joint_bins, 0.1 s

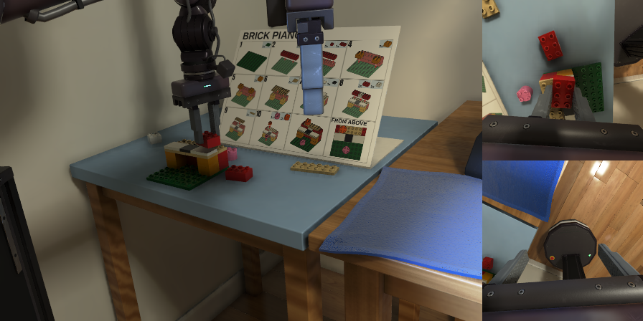R joints 4 -3 -42 99 2 -104 41, 373 44 1008, 0 0 -100, 0 -100 0, 110. L joints 37 82 -112 105 -16 -21 -128, 164 405 849, 0 0 -100, -74 -68 0, 30. Torso joints 944. Base. Camera 360 -494 1129, -13 93 -35, 99 11 -9

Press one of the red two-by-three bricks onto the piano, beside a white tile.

128 128 128 128 128 128 128 255 122 133 126 123 137 136 136 1 128 128 128 128
